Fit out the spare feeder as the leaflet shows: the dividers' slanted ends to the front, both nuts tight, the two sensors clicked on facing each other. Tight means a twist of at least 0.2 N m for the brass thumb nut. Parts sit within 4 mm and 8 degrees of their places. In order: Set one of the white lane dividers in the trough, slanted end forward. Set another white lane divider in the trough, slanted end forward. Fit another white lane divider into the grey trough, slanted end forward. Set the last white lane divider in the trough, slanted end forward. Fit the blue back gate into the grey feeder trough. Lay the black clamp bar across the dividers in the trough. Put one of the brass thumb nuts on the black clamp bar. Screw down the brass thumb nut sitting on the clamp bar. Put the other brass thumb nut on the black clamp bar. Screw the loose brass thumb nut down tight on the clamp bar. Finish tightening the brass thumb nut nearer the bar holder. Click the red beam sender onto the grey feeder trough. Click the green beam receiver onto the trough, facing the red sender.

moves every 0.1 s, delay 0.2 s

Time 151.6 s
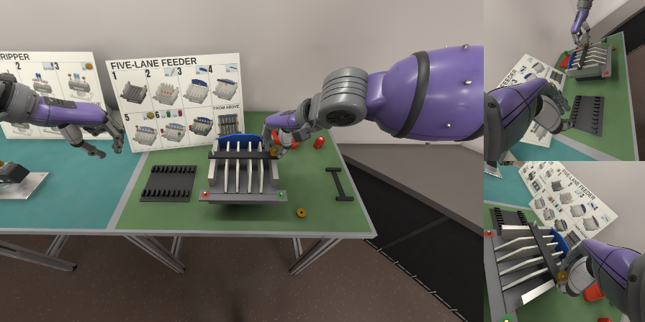C549 R522589335500600499448501585018t514530624i524563625m507562625r490541558e602523283 L424577323500600500423500436016t515468624i524438625m506438625r490459565e376528241 E500550

R499499500500554499500
R499499500501555499500e454504527
R499499501500556499500
R499499500499555499500e453495519
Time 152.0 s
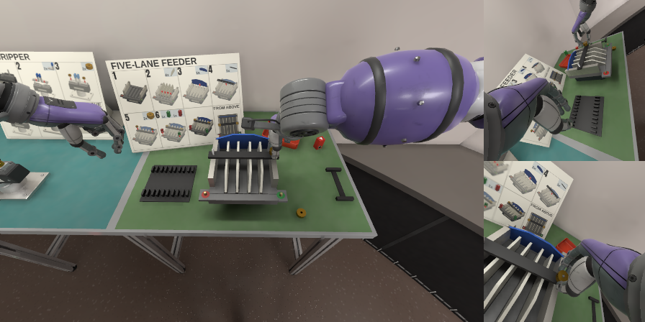C549 R522589335499600500522501598018t514530624i524563625m507562625r490542556e589525293 L424577323500600500424500436016t515468624i524438625m506438625r490459565e376528241 E500550

R499499500499554499500e450478515
R499499500500555498500t505517496r500501500e451470510
R499498500500540498500e466480505
R499498501500517499500t509517496
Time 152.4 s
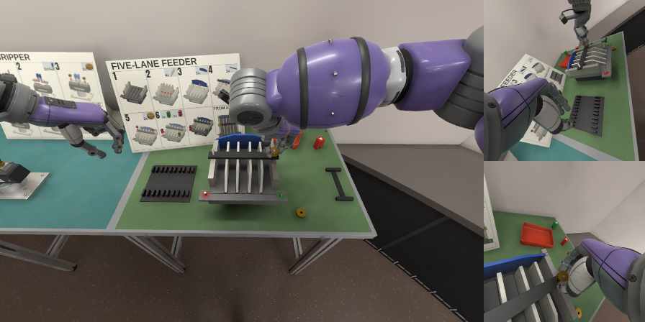C549 R522589335499600500587501550018t512529624i524562625m507562625r490543556e570522301 L424577323500600500424500436016t515468624i524438625m506438625r490459565e376528241 E500550

hold
Rt511516495m499490496
Rt511515496m499491497 L500500500t500501500i500499500m500499500
Rt505507499i499497499m500496499e496495500 L511499499t500507500i500493500m500493500
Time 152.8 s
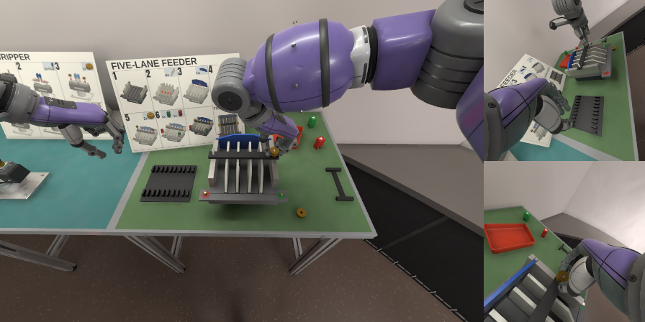C549 R522589335500600501599500517018t510530624i524562625m507563625r490543556e561518303 L424577323500600500423500436016t515468624i524438625m506438625r490459565e376528241 E500550

Rt498500500i500501500m501500500 L526497496t500510500i500490500m500490500
R500498500t495499500m501501500e498493499 L542496494500499500500t500509500
Rt497499499i500502500m500501499e496491499 L554496493
R501491500500499500500t498498499i500502500m500502499 L559496491500499500500
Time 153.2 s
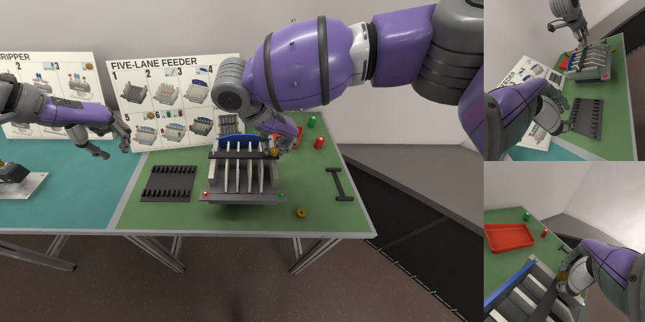C549 R522589335500600501599500517019t513529625i524563625m507564626r490543556e560516302 L429576322500600500423500436027t515474624i524432625m506432625r490459565e376528242 E500550

R502480499500497500500t499496499i500504500m500504499 L561496491e512493534
R512477497499484500500t502493500i500507500m500508500r500498504 L560498491500499499500e517490538
R525482494499468500500t503495500m500506500r500497506 L560499491
R534487492500459500500t504497500r500497507 L562501490500499500500
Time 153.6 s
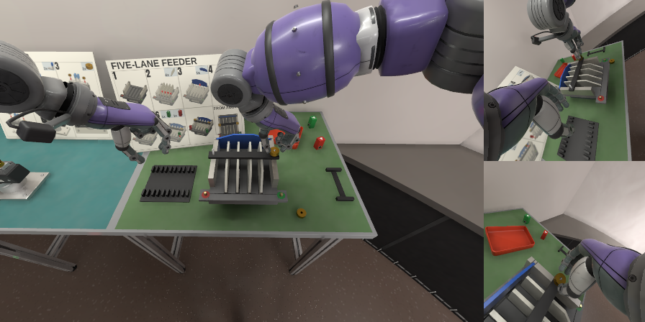C549 R522584335500600501598500519025t510526624i524566625m507566625r490543556e561511301 L454574318500600500424500435036t515479624i524428625m506428625r490459565e380526254 E500550

R537494490500458500500r500499505 L560504491
R538495491500457500500r500500504 L561505491500499499500
R538496491500457500500m499500500 L560506491500499499500e546499546
R538497490500457500500t501500501r500500502 L560509491e551499543
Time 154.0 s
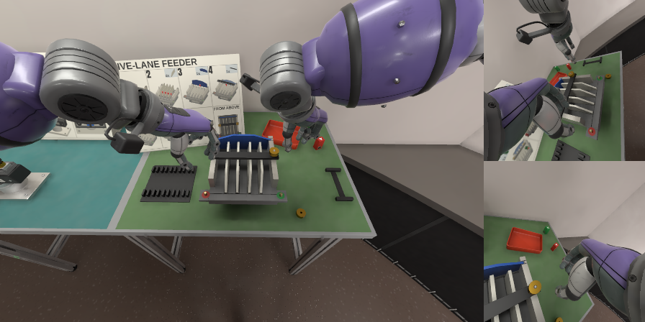C549 R535579332500600500573500568035t514521624i524572625m507572625r490540563e584505292 L480576315499600500425499434036t515479624i524428625m506428625r490459565e391524274 E500550

R539498489499457500500 L559512491500498500500e556504539
R537498491499459500500 L555515492e556509532
R534499492500462500500 L549517493e550512523
R532499493500464500500 L545520493e548515518
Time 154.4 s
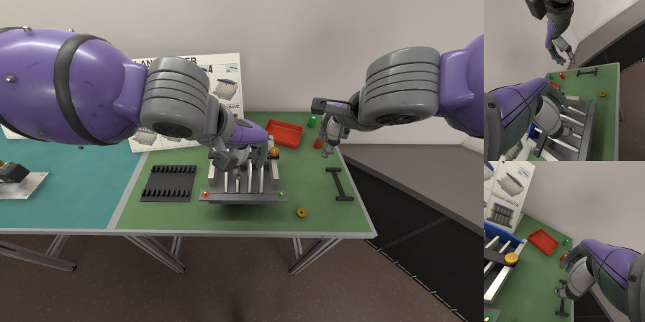C549 R552577327501600500516500599036t515521624i524572625m506572625r490540566e613510267 L507579311499600499427499432036t515479624i524428625m506428625r490459565e414524293 E500550

R531500493500466501500 L541524494501499499500e544518513
R531500493500466500500 L538528494e541521509
R531499494500466500500 L535535495e538525504
R530500494500466500500 L530546496500499500500e534532500
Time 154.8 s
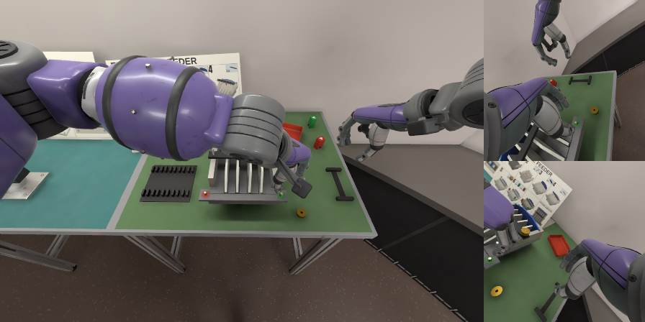C549 R566577324500600500463500593035t515521625i524572625m506572625r490540566e624521245 L527588308500600499427499431036t515479624i524428625m506428625r490459565e435530302 E500550

R521500495500475500500e501507496 L521547497e525533497
R509500498500488500500 L512542498e514529496
L504525499e505517497
L500511500
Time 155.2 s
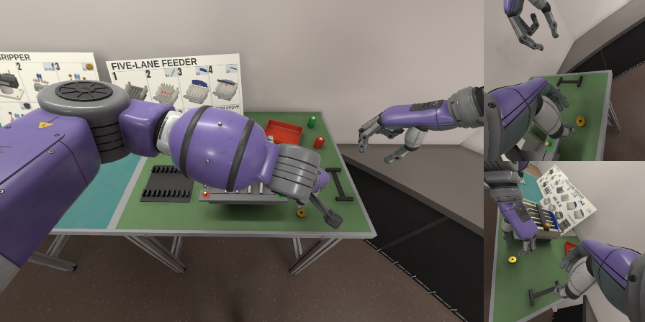C549 R577577322500600500428499569035t515521625i524572625m506572625r490540566e626526239 L540604306499600499428499430036t515479624i524428625m506428625r490459565e449543303 E500550

hold
hold
L500508500500499500500
L500515501
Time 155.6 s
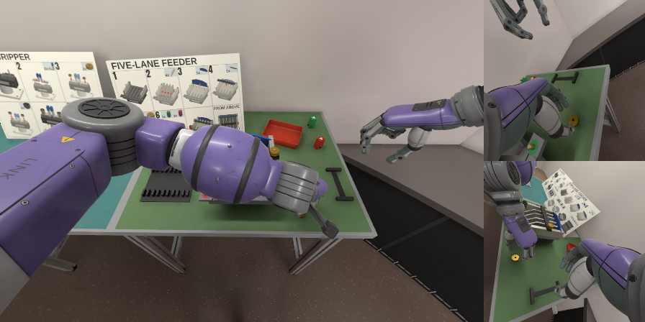C549 R578577322500600500424500565035t515521625i524572625m506572625r490540566e626526240 L542612306500600500428500430036t515479624i524428625m506428625r490459565e451547302 E500550

L500516501
L500514500
L500512500
L500509500
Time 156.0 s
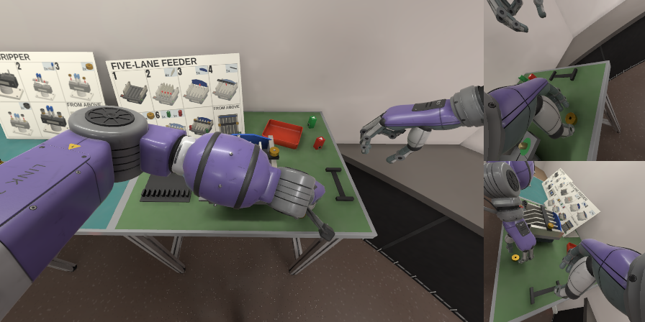C549 R578577322500600500424500565035t515521625i524572625m506572625r490540566e626526240 L542617306500600500429500430036t515479624i524428625m506428625r490459565e451551301 E500550

L500505500
hold
hold
Lt500497500i500503500m500502500
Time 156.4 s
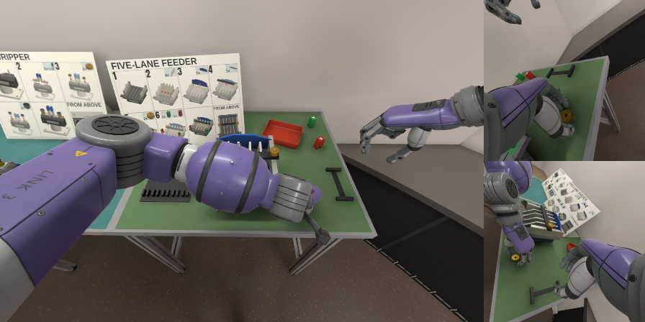C549 R578577322500600500424500565035t515521625i524572625m506572625r490540566e626526240 L542621306500600500429500430036t515479624i524428625m506428625r490459565e451553300 E500550

Lt500494500i500505500m500504500
Li500505500m500504500
Lt500495500i500505500m500504500
Lt500496500i500505500m500504500
Lt500496500i500505500m500504500
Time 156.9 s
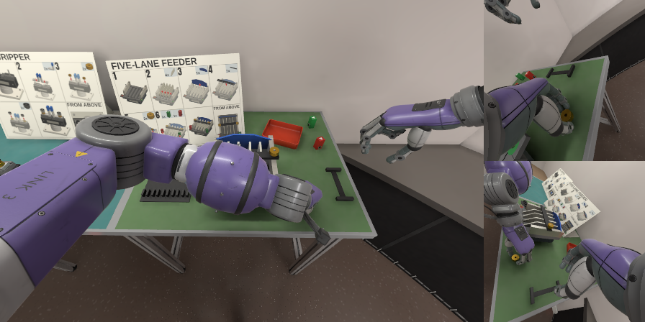C549 R578577322500600500424500565035t515521625i524572625m506572625r490540566e626526240 L542621306500600500429500430027t515474624i524432625m506431625r490459565e451554300 E500550

Lt500501500i500506500m500504500
Lt500501500i500501500m500504501
Lm500504500
Lm500505500
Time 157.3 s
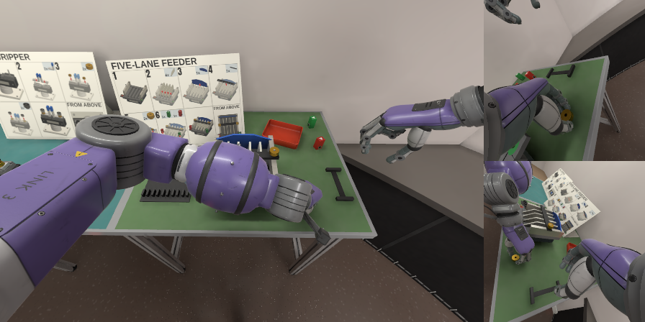C549 R578577322500600500424500565035t515521625i524572625m506572625r490540566e626526240 L542621306500600500429500430022t515473625i524437626m506436625r490459565e451554300 E500550

Lt500497499i500503499m500501499
Lt501491498i499506499m500503499
Lt501485496i499508498m500505497r500500497
hold
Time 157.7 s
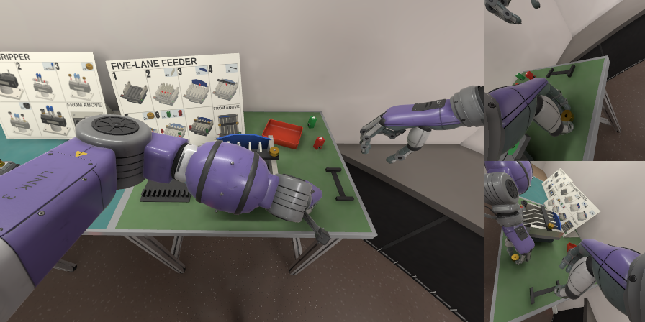C549 R578577322500600500424500565035t515521625i524572625m506572625r490540566e626526240 L542621306500600500429500430021t515473625i524437626m506438626r490459565e451553300 E500550

Lt501487497r500500497
Lr500500497
hold
Lr500500497
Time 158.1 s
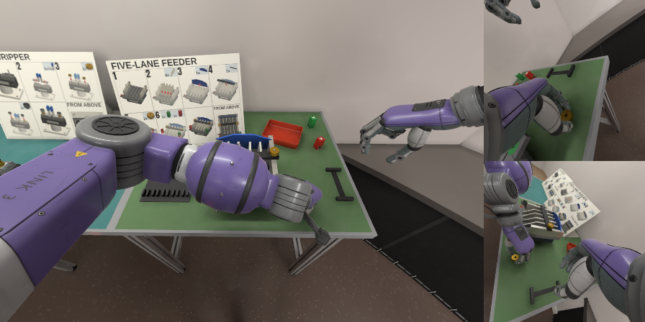C549 R578577322500600500424500565035t515521625i524572625m506572625r490540566e626526240 L542621306500600500429500430018t515472624i524438626m507439625r490459562e451554300 E500550

hold
Lr500499497
hold
L500498500
L500487500r500499498e499489503
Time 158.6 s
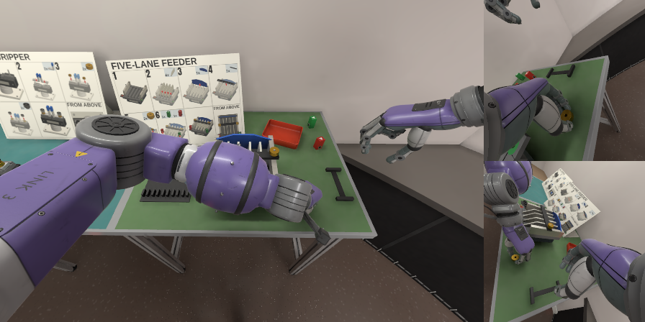C549 R578577322500600500424500565035t515521625i524572625m506572625r490540566e626526240 L542621306500600500429500430018t515472624i524438626m507439625r490459559e451554300 E500550

L499473501e497481506
L495458502500496500500t502487496m499506498r500499499e494474507
L490450504500489500500t502488497m499505498e493472506
L484449508500476500500t502487496m499506498e497475504
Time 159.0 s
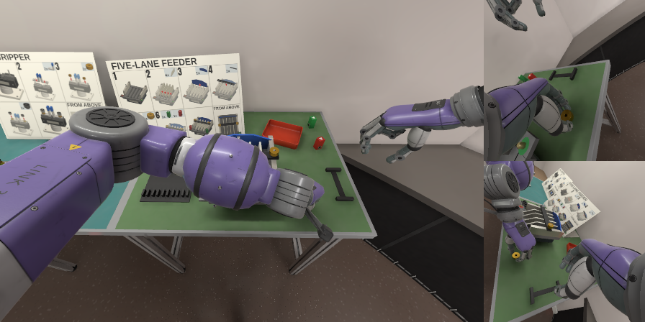C549 R578577322500600500424500565035t515521625i524572625m506572625r490540566e626526240 L542615306500600500429500430018t515472624i524438626m507439625r490458556e451549301 E500550

L479456510500465500500t502485496i498508497e503481503
L472461514500459500500t502484495i498509497m500507497e503484502
L467467517500458501500t502483495i498510497e501487502
L461473519500458501500e498485501
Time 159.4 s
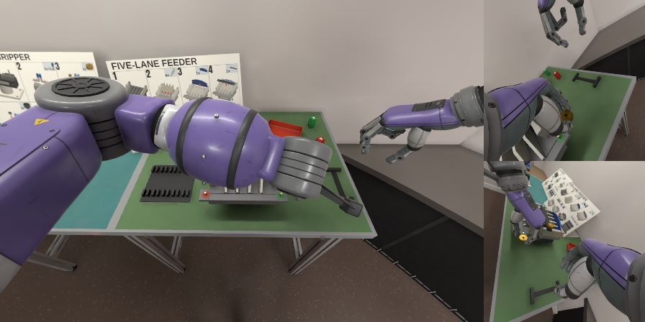C549 R578577322500600500424500565035t515521625i524572625m506572625r490540566e626526240 L535595309501600500456500410018t515471624i524438626m506439625r490457556e449539303 E500550

L458480520500458501500m500507497e496471501
L456485521500457501500e494458500
L455490522499458501500e493458498
L455494522500458501500e494459495
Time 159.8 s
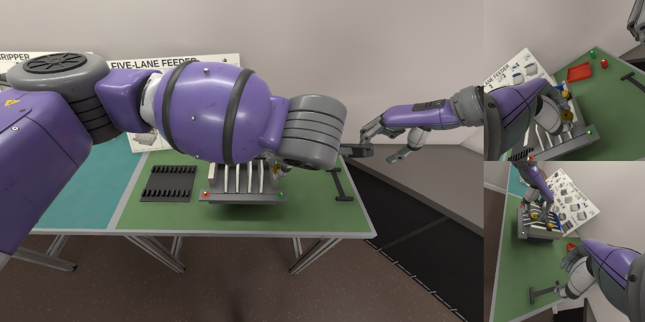C549 R578577322500600500424500565035t515521625i524572625m506572625r490540566e626526240 L519583317501600500516500401018t515471624i524438626m506439625r490457556e448531304 E500550

L454497523500458501500e495470495
L454500523500458501500e490483496
L455504522500459501500e492494498
L461503520500464500500e493491497
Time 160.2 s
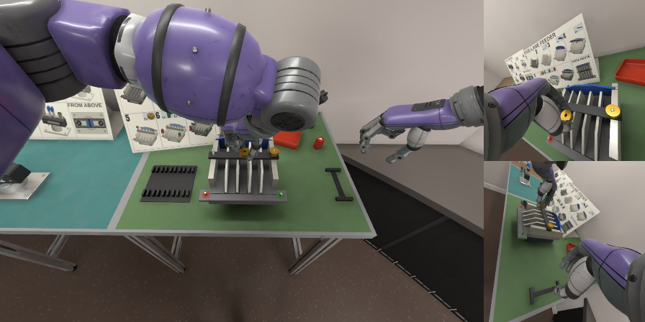C549 R578577322500600500424500565035t515521625i524572625m506572625r490540566e626526240 L499580327501600500571500430018t515471624i524438626m506439625r490457556e445515302 E500550

L468505515500471500500e496493498
L482503508500484501500e498497499
L494500503500494501500
Lt501486496i499509497m500506498
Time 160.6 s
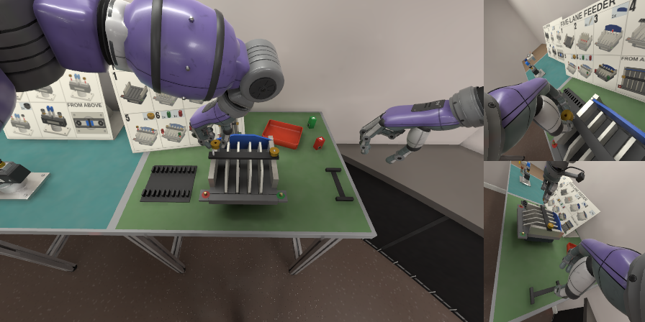C549 R578577322500600500424500565035t515521625i524572625m506572625r490540566e626526240 L483582334501600500596499473018t515471624i524438626m506439625r490457556e441512301 E500550

Lt501489497i499508497m500505498
hold
L501503499t501488497
L501505499i498507498
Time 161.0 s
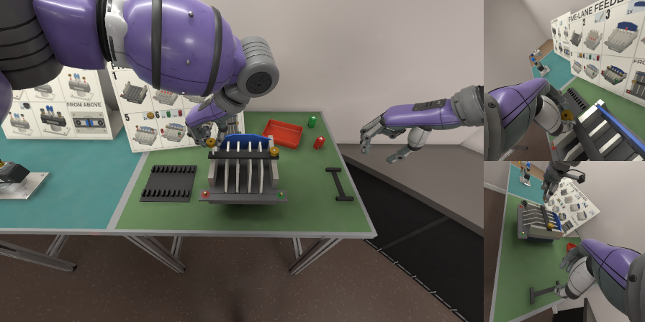C549 R578577322500600500424500565035t515521625i524572625m506572625r490540566e626526240 L480582335500600500598500482018t515471624i524438626m507439625r490457556e441511301 E500550

L501506499
L500506500
L500506500
L500507500
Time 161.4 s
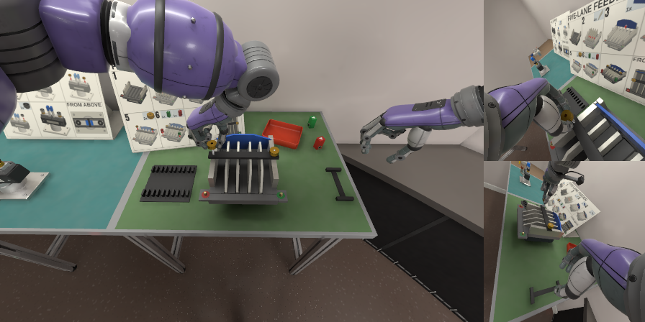C549 R578577321500600500424500565035t515521625i524572625m506572625r490540566e626526240 L481584335500600500598500482018t514472624i524438625m507439625r490457556e442512301 E500550

L500508500
L500509500
hold
L500501500t502487497
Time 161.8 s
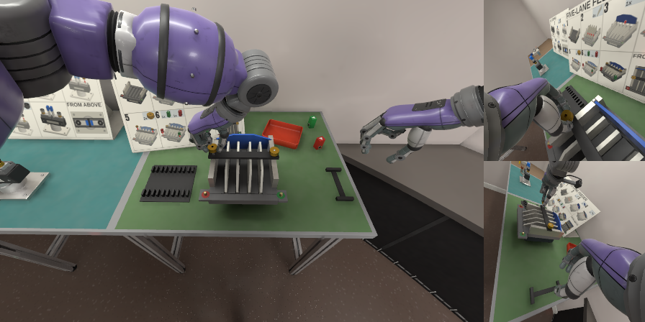C549 R578577321500600500424500565035t515521625i524572625m506572625r490540566e626526240 L481587335500600500598500482018t514472624i523438625m507439625r490457556e442514302 E500550

hold
Lt502488497
L500501500500504500500
L500501500500524500500
L500501500500545500500t502487497e476487493
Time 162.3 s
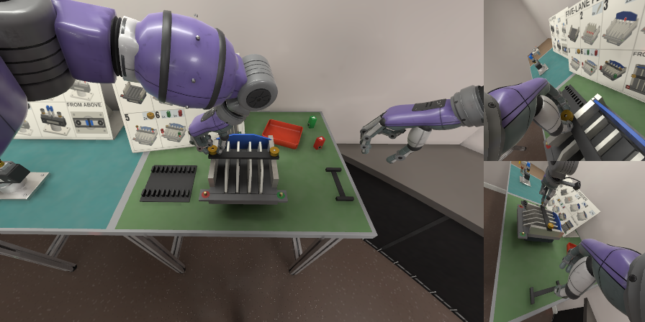C549 R578577321500600500424500565035t515521625i524572625m506572625r490540566e626526240 L481588335500600500598500482018t515472624i523438625m507439625r490457556e442515302 E500550

L500501500500555500500t502485496i499509497
L500501500500557500500t502483495i499510497m499506498e460487486
L500501500500556499500t501483495m499507498
L500501500500556499500e455495479
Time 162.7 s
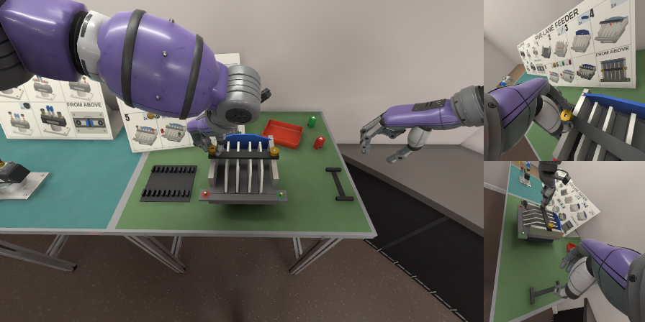C549 R578577322500600500424500565035t515521625i524572625m506572625r490540566e626526240 L481588335500600500573500432018t515471624i523438625m506439625r490457556e433511299 E500550

L500501499500557500500
L500501499500556500500
L500501499499548499500e473497481
L500501499499540499500
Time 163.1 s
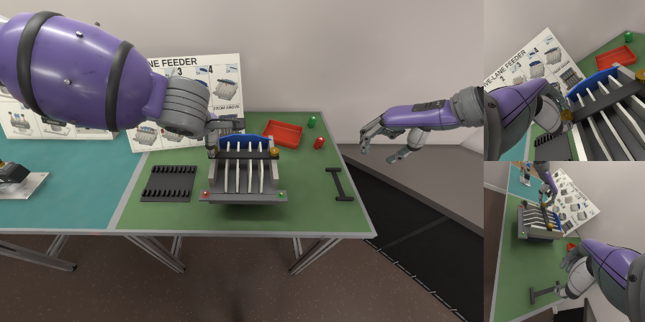C549 R578577322500600500424500565035t515521625i524572625m506572625r490540566e626526240 L481588335500600500507500400018t515471624i524438625m506439625r490457556e414508291 E500550

L500502498499536500500e502482494
L500501499499531500500
L499501500500525500500e498501499
L500501500500524500500e486526500
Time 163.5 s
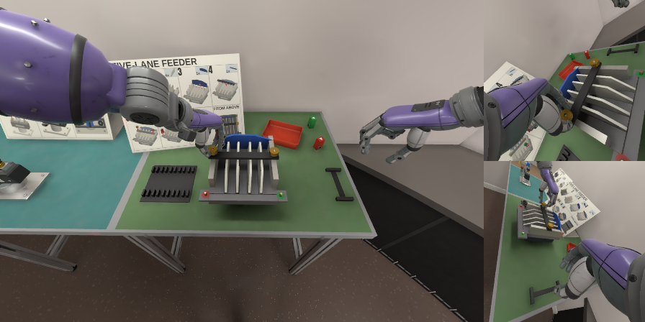C549 R578577322500600500424500565035t515521625i524572625m506572625r490540566e626526240 L481589335500600500441500419017t514470624i524438626m505438626r490457556e408504285 E500550

L500501500499524500500
L499501500499526500500
L500501499499532500500
L499501499499538500500
